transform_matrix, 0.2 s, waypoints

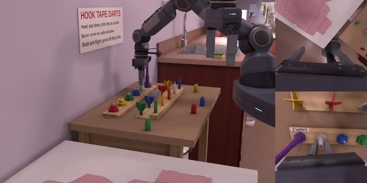R 481 -505 900, 0 0 -100, 40 92 0, 21. L 431 270 1140, 0 0 -100, 0 -100 0, 110. Camera 781 1034 1266, -17 -95 -26, -98 18 0
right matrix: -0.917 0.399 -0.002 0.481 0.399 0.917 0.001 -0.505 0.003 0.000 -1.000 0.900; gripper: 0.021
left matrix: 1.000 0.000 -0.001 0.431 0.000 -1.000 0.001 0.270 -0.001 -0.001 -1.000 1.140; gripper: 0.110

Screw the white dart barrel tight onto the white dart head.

right matrix: -0.701 0.713 -0.002 0.481 0.713 0.702 0.002 -0.505 0.003 0.000 -1.000 0.899; gripper: 0.000
left matrix: 1.000 0.000 -0.002 0.431 0.000 -1.000 0.000 0.270 -0.002 0.000 -1.000 1.140
